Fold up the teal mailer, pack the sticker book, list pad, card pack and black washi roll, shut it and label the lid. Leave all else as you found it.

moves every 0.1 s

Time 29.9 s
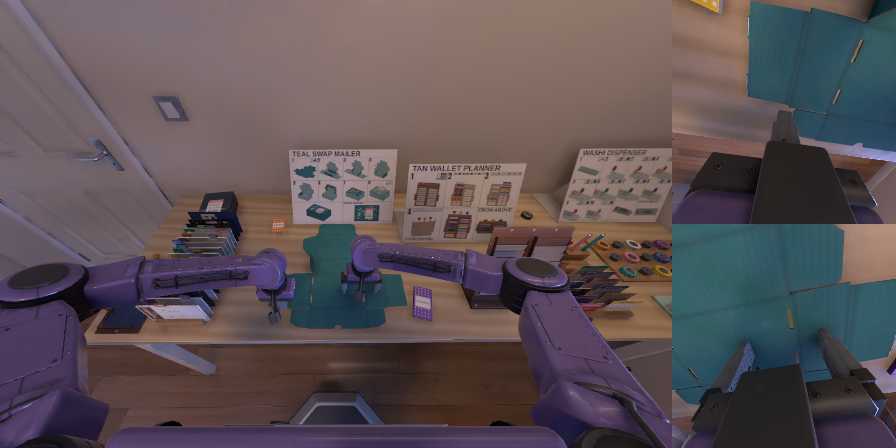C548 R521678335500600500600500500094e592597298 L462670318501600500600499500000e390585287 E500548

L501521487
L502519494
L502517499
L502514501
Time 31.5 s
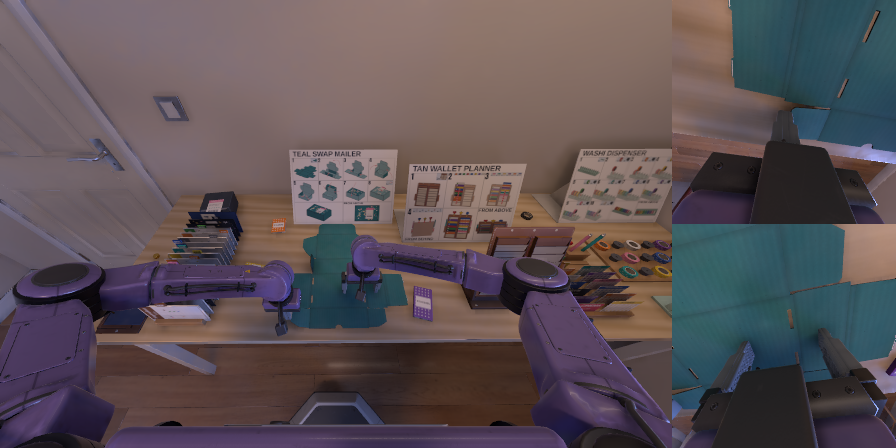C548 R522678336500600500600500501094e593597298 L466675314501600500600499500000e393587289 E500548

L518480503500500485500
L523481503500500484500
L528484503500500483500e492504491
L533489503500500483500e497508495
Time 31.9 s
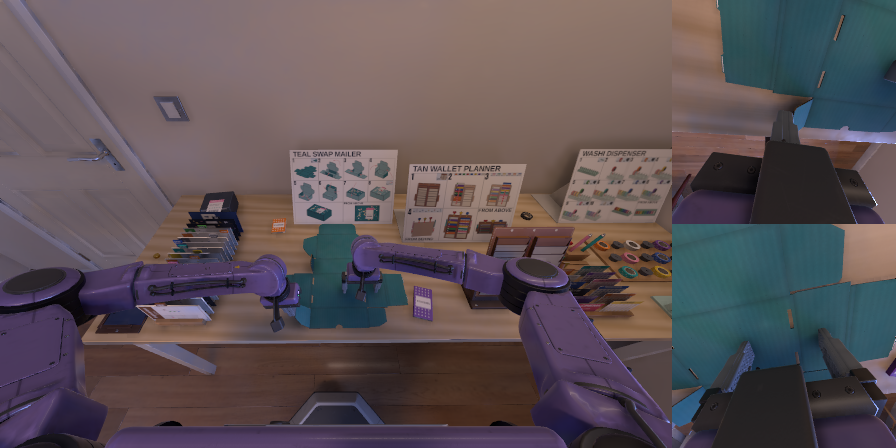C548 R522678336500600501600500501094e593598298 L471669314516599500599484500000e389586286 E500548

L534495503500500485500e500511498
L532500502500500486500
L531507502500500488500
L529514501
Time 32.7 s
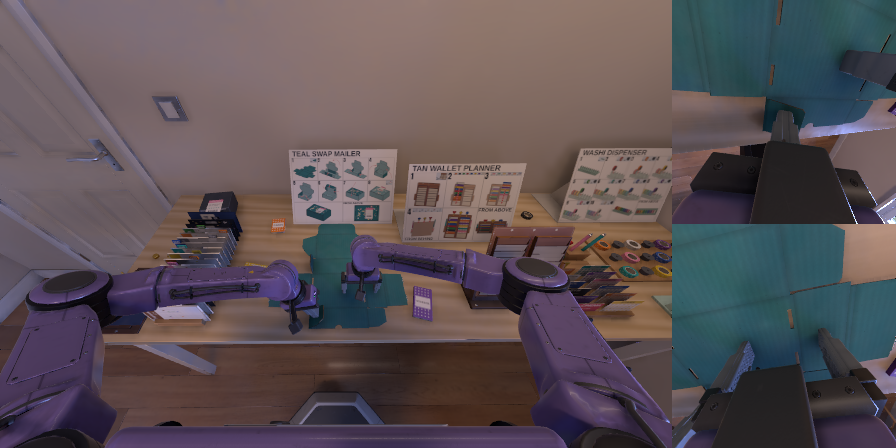C548 R521678335500600500600500501094e592597298 L487673314534594500594466500000e394593289 E500548

L507515501
L504510502
hold
hold
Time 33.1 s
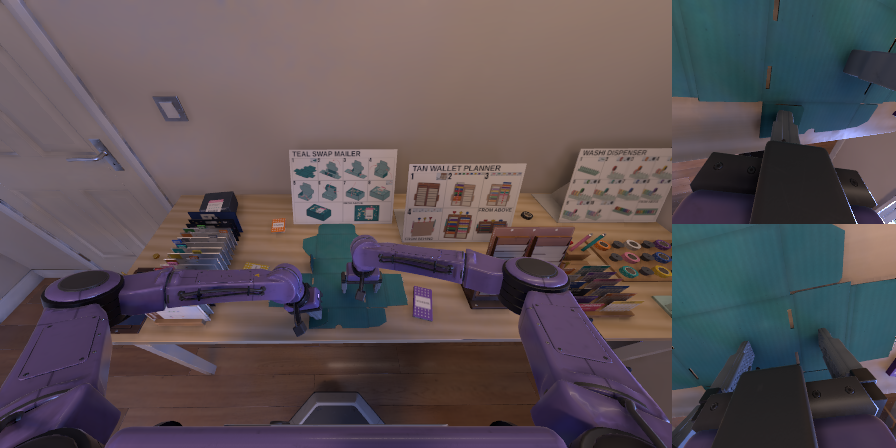C548 R522678336500600501600500501094e592597298 L489676314534594500594466500000e396594290 E500548

hold
L500492501500500501500e498498499
R500508499 L498480501500499502500e497491500
R500502500 L491464501500499506500e494480501
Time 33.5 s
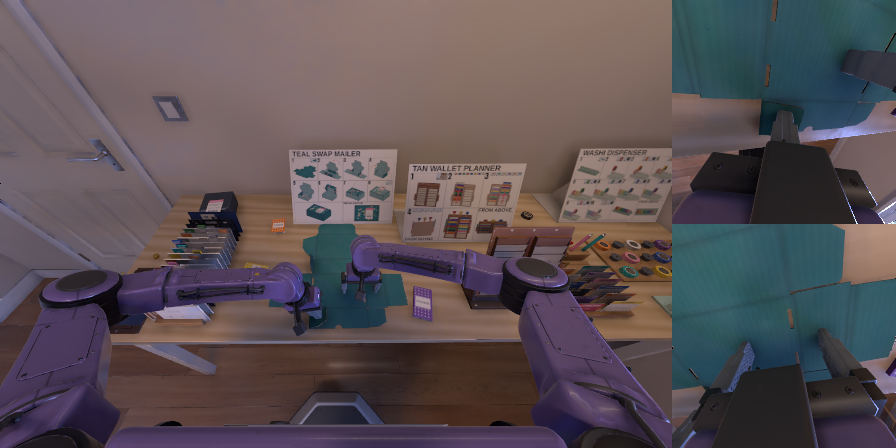C548 R522678335500600500600500501094e592597298 L488673314533594500594467501000e395594290 E500548

R500494500 L483456503500499510540e494471503
R500481500 L484463509500500512540e503475508
R502470500500500500460 L490476518499500513540
R512471504500500500460e512487498 L498489530499500514540
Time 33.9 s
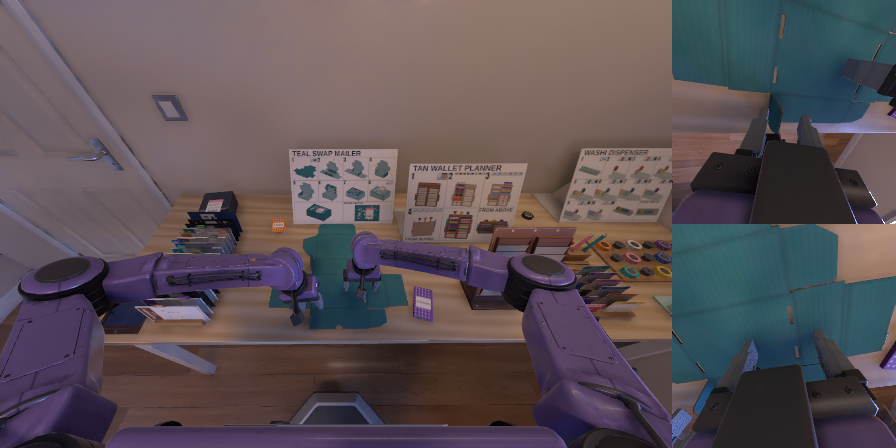C548 R522672335500600500600500501067e593595297 L485663316522598500598478501058e395586291 E500548

R525482508500500500460e519490493 L503497542500500515540
R541493515500500500460e526495487 L504507552500500515522
R554498522500500500460e529496484 L504514557500500514500
R555501532500500500484e523499486 L502520553500500511500
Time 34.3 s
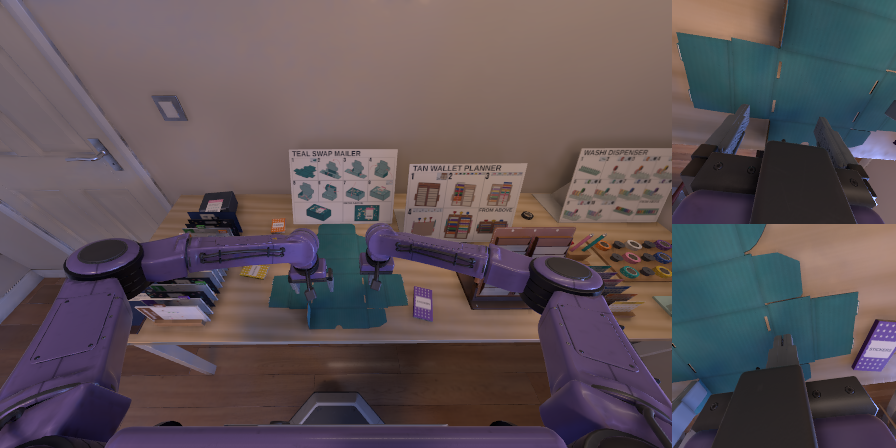C548 R533669339500600500600500501000e600593294 L485665331507600499600493501094e407584298 E500548

R549503539 L501522546500500508500
R535506543 L500523535500500505500
R521508542 L499523526501500504500
R510512533 L499521517
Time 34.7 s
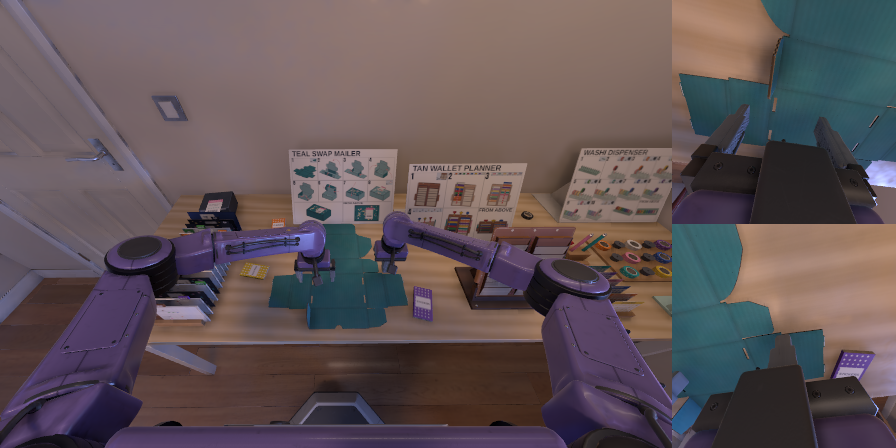C548 R544671352500600500600500501000e601593293 L486671342500600499600500501094e417587302 E500548

R503516523 L499520509
R500517512 L500517504e505512499
R498517505 L500514501
R497514502 L500513500
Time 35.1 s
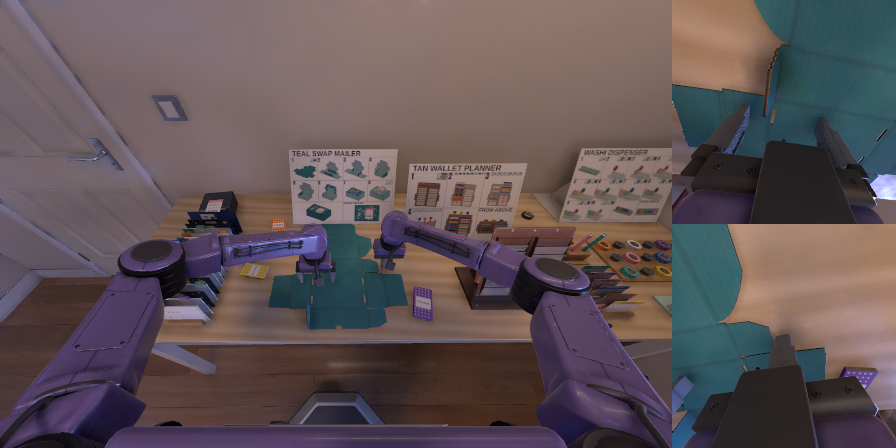C548 R545676356500600500600500501000e597595295 L486676344500600500600500501094e419590303 E500548

R498512500e495509500 L500512500
L500511500
R499504500 L500511499
R495502501
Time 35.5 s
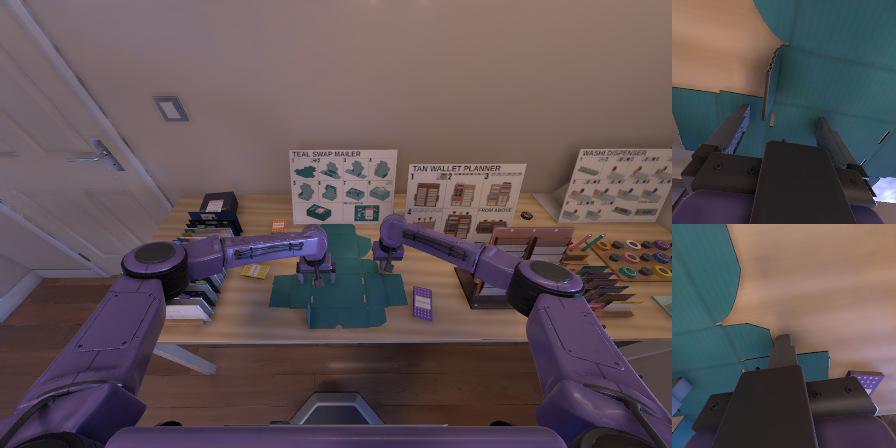C548 R544678356500600500600500501000e596597296 L486678345500600501600500501094e420592303 E500548

R491502502
R490502502 L500511499499500500500
R492501502
R494499501
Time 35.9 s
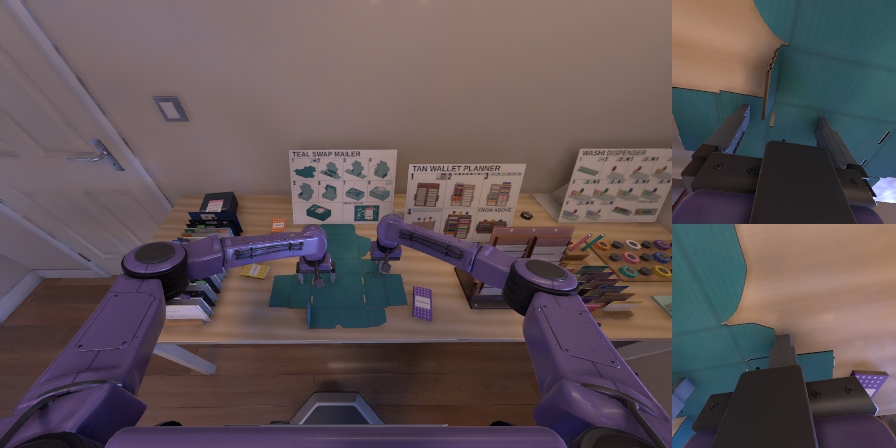C548 R542678357501600500600499501000e594597297 L485678345500600500600500501094e420592303 E500548

R494496501
R494492501
R493489501
R492486501499500505500
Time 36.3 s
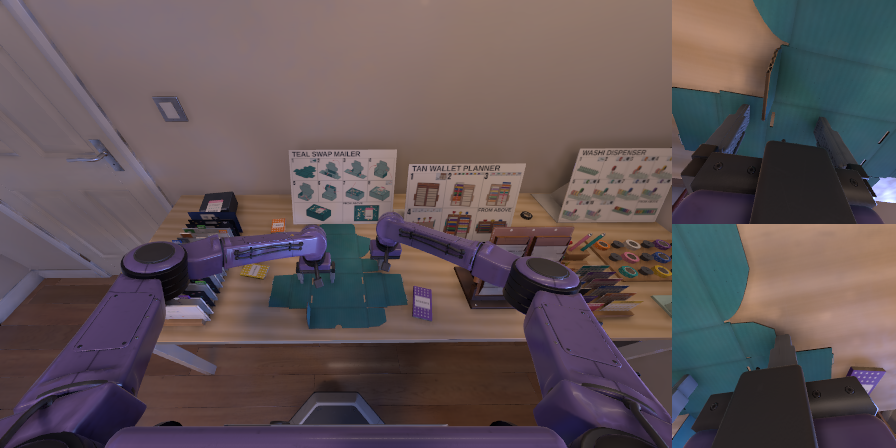C548 R542676357501600501600499501000e594596297 L485678345500600500600500501094e419592303 E500548

R490484501499500509500
R486482501499500513500
R482481501500499514500e511501494
R477482501500500516500
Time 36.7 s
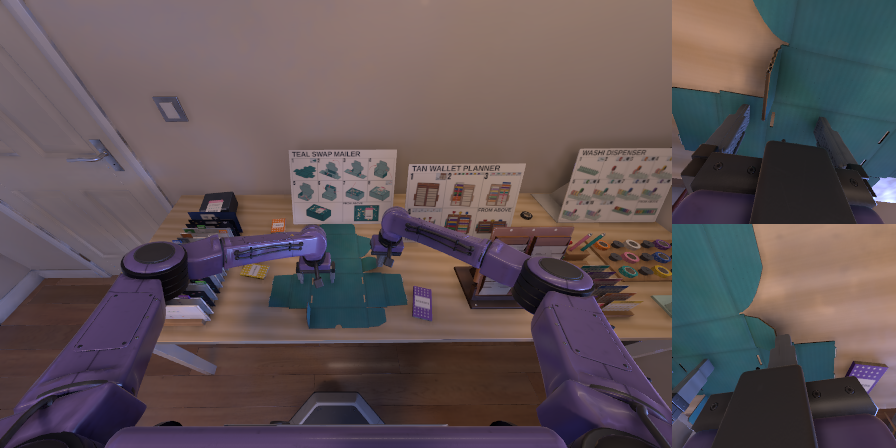C548 R539670357490600500600510501000e597594296 L485678345500600500600500501094e419592304 E500548

R472485501500500517500
R468490501499500517500
R465497501499500516500
R465505501499500513500
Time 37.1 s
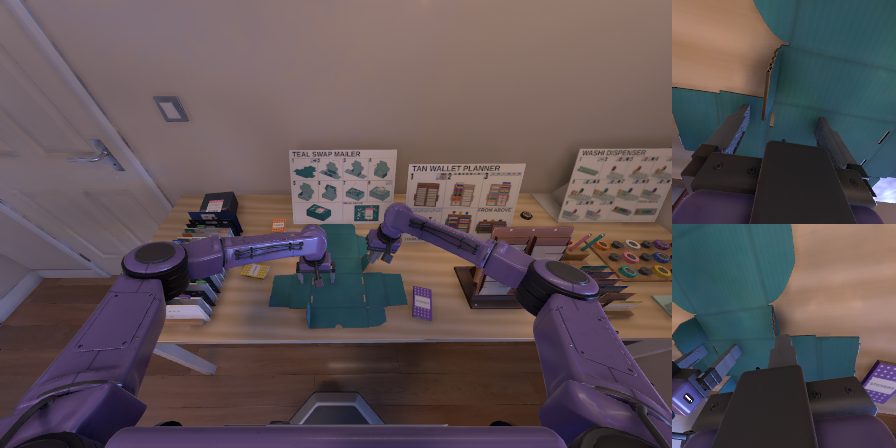C548 R531665357474597500597526501000e599595296 L486678345500600501600500501094e420592304 E500548

R466513501499500511500e488517501
R471521501499500508500e486517502
R474519502e485515502
R481520502
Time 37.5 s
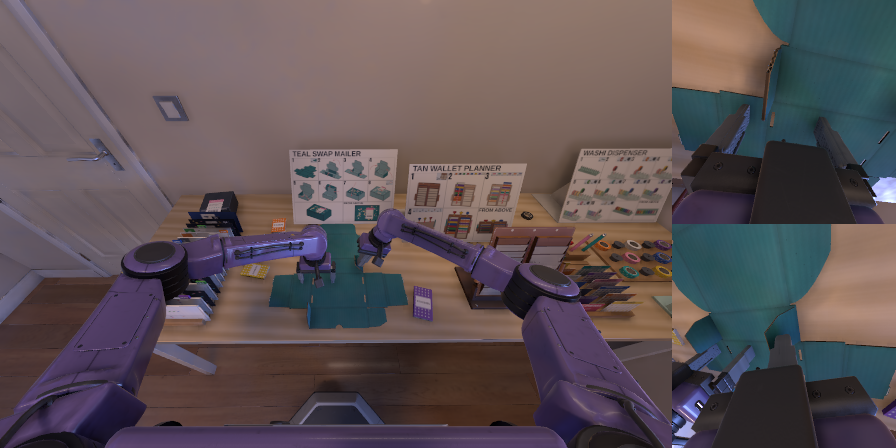C548 R522670356466594500594534501000e595599296 L486678345500600500600500501094e420592303 E500548

R485520502
R490519502500500500500
R493516501
R496511502
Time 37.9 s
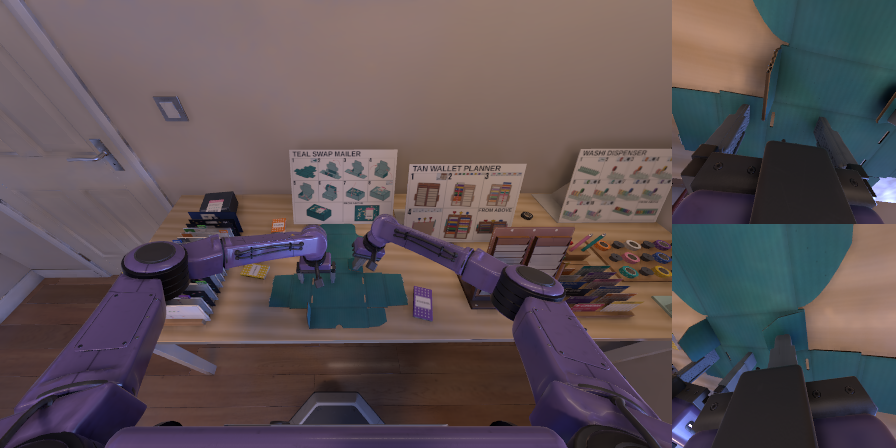C548 R519675356466594500594534501000e592602296 L486678345500600500600500501094e420592303 E500548

hold
hold
hold
hold
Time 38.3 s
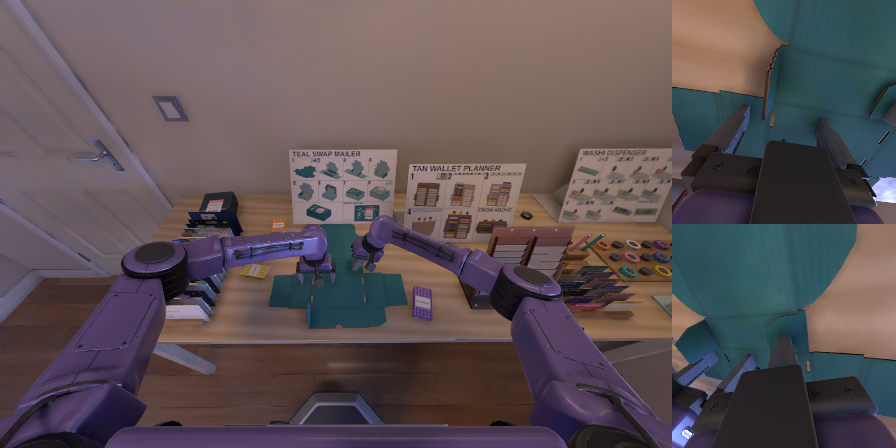C548 R518676356466594500594534501000e591602297 L486678345500600500600500501094e420592303 E500548

R501492503500500499500
R504481504500500498500
R512466504500499494500e509481504
R520458502500500490500e512475504
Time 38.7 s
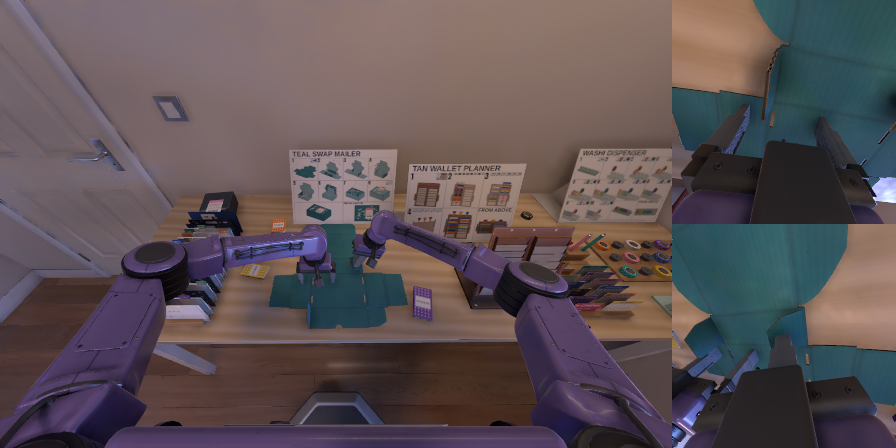C548 R520670357469595500595531501000e592600297 L486678345500600500600500501094e420592303 E500548

R526464496500500488500e516477500
R530476487499500488500
R536488476499500488500
R542495467499500488500
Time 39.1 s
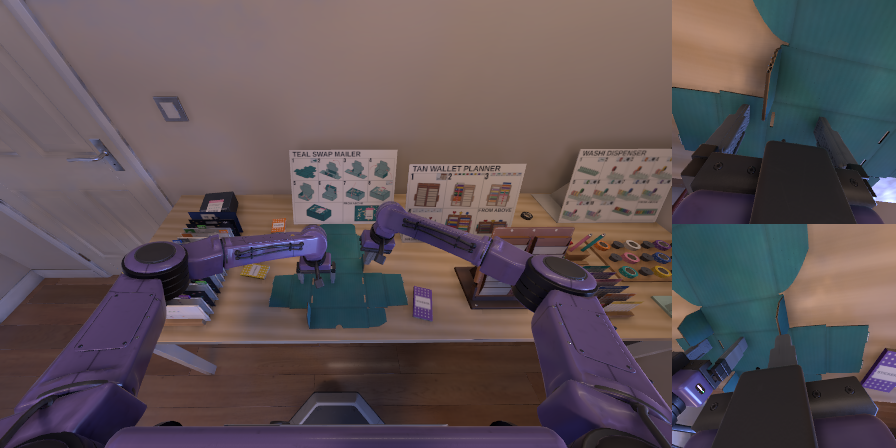C548 R529662352481598500598519501000e598593296 L486678345500600500600500501094e420592303 E500548

R548499456500500486500e540487477
R549504447499500486500e541488473
R539513439499500488500e537496471
R527521435499500491500e531500472
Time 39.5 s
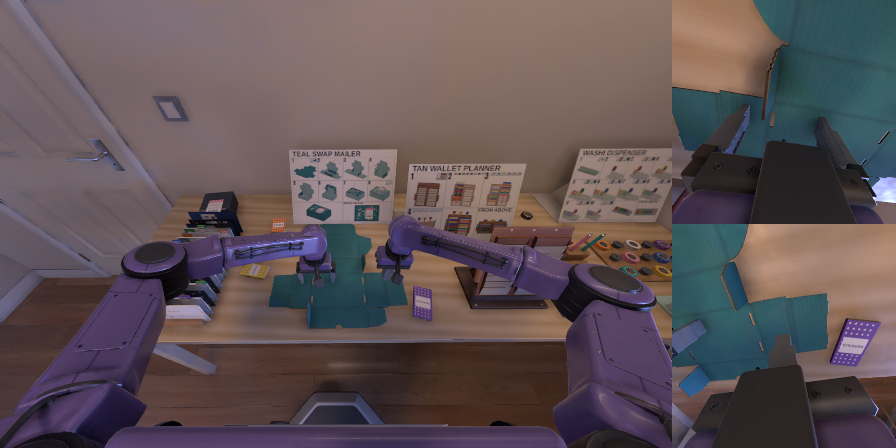C548 R542663337494600501600506501000e610589289 L486678345500600500600500501094e420592303 E500548

R516525438499500494500e524505475
R510525445499500496500
R506523456499500497500
R503522466
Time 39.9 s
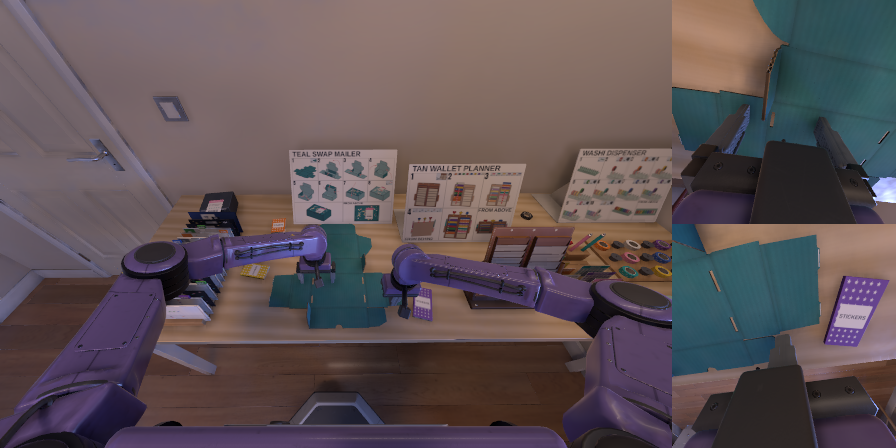C548 R545670320499600500600501501000e617591282 L486678345500600500600500501094e420592303 E500548

R501521478499500498500
R499521487
R498519495
R498517499
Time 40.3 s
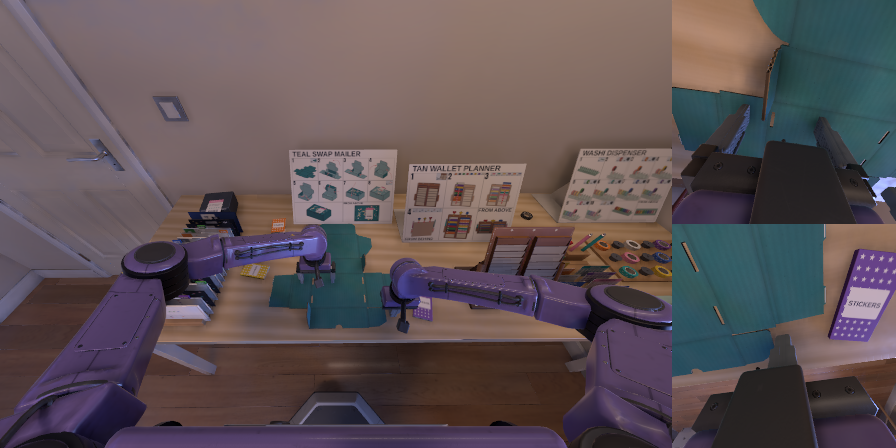C548 R545676315500600500600500501000e617593281 L486678345500600500600500501094e420592303 E500548

R498514501
R498512501
R494508502e496507502
R491505502
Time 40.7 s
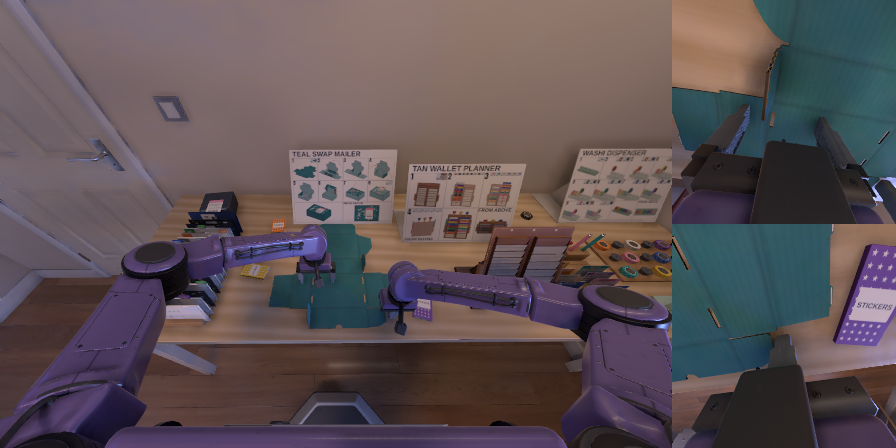C548 R544679315500600500600500501000e616594282 L486678345500600500600500501094e420592304 E500548

R490503502
R491502502
R493500502
R495498502
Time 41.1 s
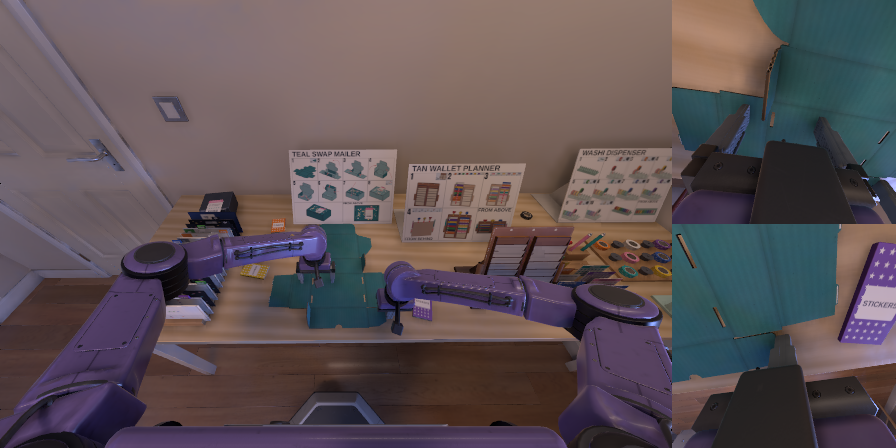C548 R543678315501600500600499501000e614595283 L485678345500600500600500501094e420592304 E500548

R494494502
R494490502500500502500
R492486502500500505500
R490483502500500509500
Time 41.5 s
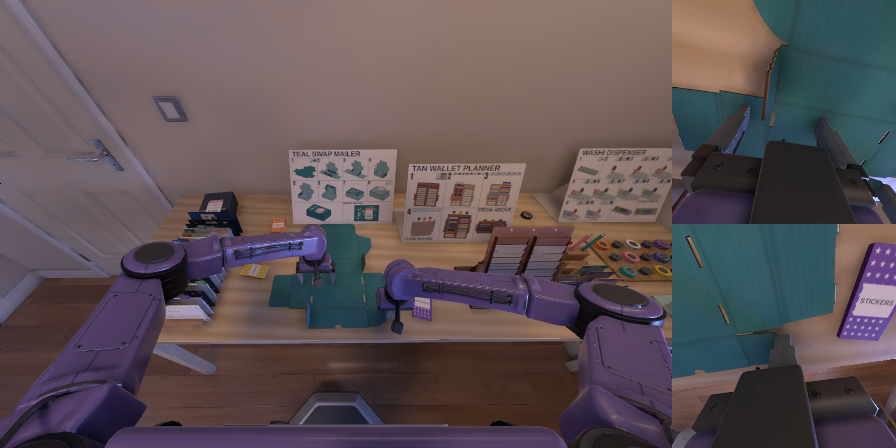C548 R542676315500600500600500501000e614594283 L485678345500600500600500501094e419592303 E500548

R487481503500500512500
R482480503500500515500 L500511499
R477481503500500516500
R472484503500500517500e506502492
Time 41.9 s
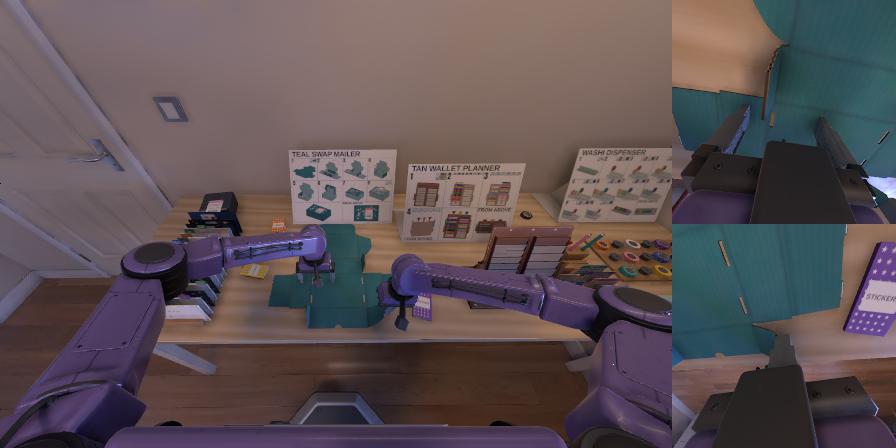C548 R538669315487599500599513501000e617592281 L485678345500600501600500501094e419592304 E500548

R467489502500500517500e502507495
R466495502500500515500
R468500501500500514500
R469507501500500512500
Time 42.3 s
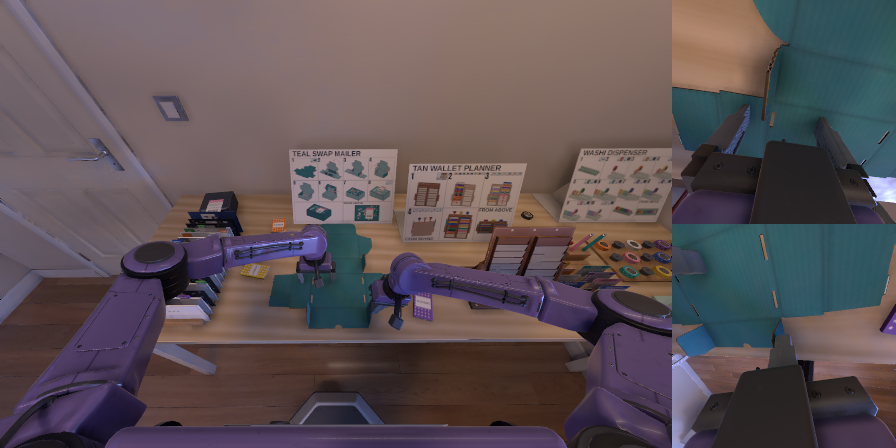C548 R528667315471596500596529501000e618594280 L486677345500600500600500500094e420592303 E500548

R472513501
R475518502
R480520501
R485521501e488514506
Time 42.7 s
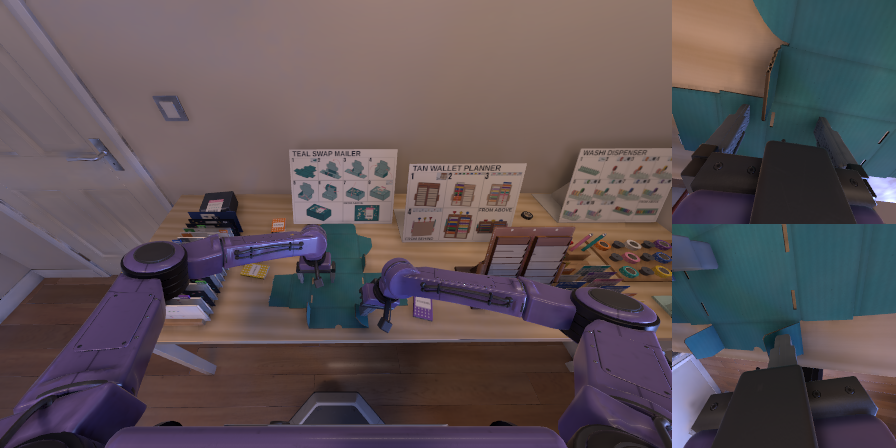C548 R521672314466594500594534501000e614597282 L486677345500600500600500500094e420592303 E500548

R489518501
R493516501
hold
hold
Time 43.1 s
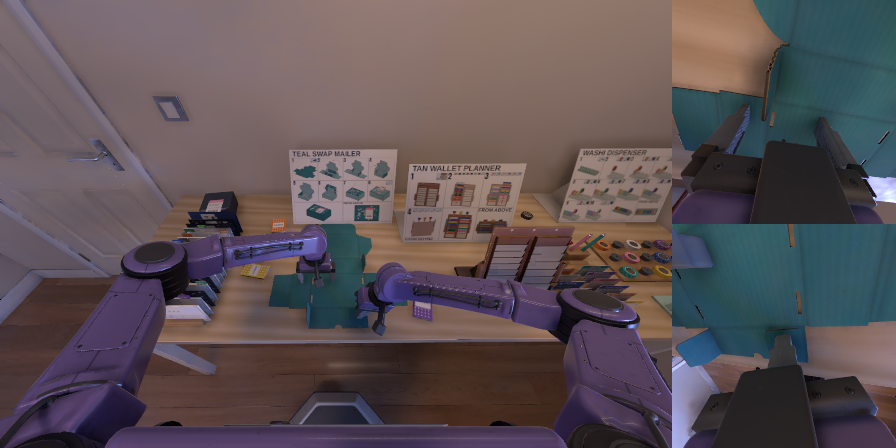C548 R519676314466594500594534501000e611600283 L486678345500600500600500501094e420592303 E500548

hold
R499503502499500501500
hold
hold
